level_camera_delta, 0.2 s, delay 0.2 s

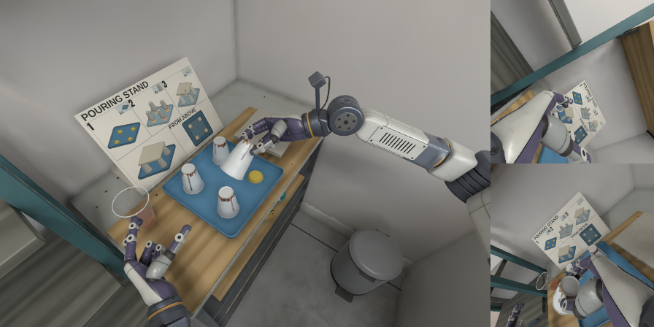R 6 401 394, -80 32 -51, -42 31 85, 40, tips 15 18 125, 24 72 125, 6 73 125, -10 41 59, -22 41 54. L -179 443 204, 18 -15 97, 97 -12 -20, 96, tips 15 10 124, 24 -104 125, 6 -104 125, -10 -40 66, -21 -39 59. Base. Camera 1515, -1 77 64, 100 1 0

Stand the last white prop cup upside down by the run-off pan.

R515509551531503464485t501506499i499498499m500497499r500500500l500500500 L462532498483463505499t500500501i500500500m500500500r500500500l500500500 B500500500
